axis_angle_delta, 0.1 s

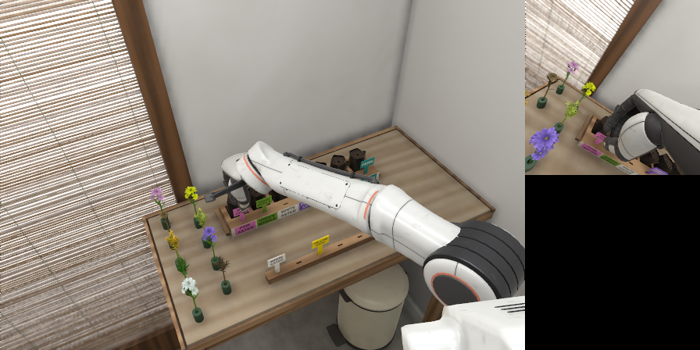R 658 225 129, 9 0 -100, 99 4 9, 7, tips 21 52 177, 34 81 178, 9 81 178, -14 58 87, -31 56 81. Base. Camera -80 356 918, 70 -19 -68, -33 -94 -8

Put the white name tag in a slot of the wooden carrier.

position: -4.5 -0.8 0.9; rotation: 0.11 0.76 0.64 1.1; gripper: 1.4; thumb: 0.0 -0.4 0.0; index: 0.0 0.3 0.0; middle: 0.0 0.4 0.0; ring: 0.0 0.0 0.3; little: 0.1 0.0 0.2
base: 0.0 0.0 0.0
